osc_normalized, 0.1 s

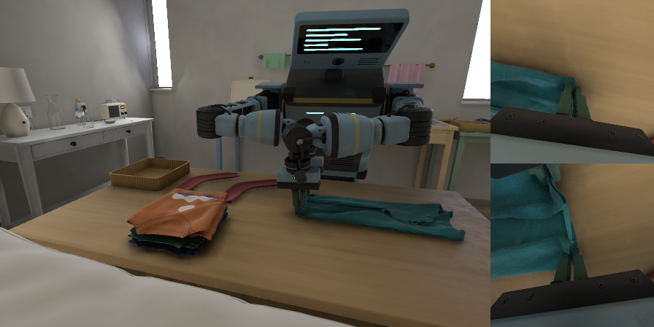R 391 -57 16, 11 7 -99, -4 -100 -8, 6. L 517 -60 16, -6 9 -99, -4 -100 -8, 6. Base. Camera 1246 5 354, -92 -28 -27, -29 96 0

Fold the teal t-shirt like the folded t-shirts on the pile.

[0.000, 0.000, 0.000, 0.000, 0.000, 0.000, 0.89, -0.003, -0.001, 0.006, 0.000, 0.000, 0.000, 1.00, 0.000, 0.000, 0.000]
